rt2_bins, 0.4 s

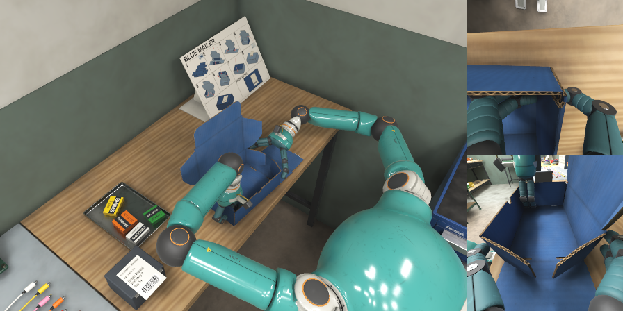R 536 -114 51, -4 92 -39, 100 5 2, 126, tips 0 -93 134, 12 92 135, -12 91 135. L 479 107 14, -1 6 -100, -2 100 6, 18, tips 0 17 126, 12 -18 130, -12 -18 130. Base. Camera -53 616 1053, 49 -49 -72, -71 -70 0

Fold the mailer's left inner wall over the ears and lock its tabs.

0 128 128 128 128 128 128 0 128 128 128 128 128 128 128 128 128 128 130 126 118 129 129 255 128 128 131 128 130 128 128 131 129 128 128 128
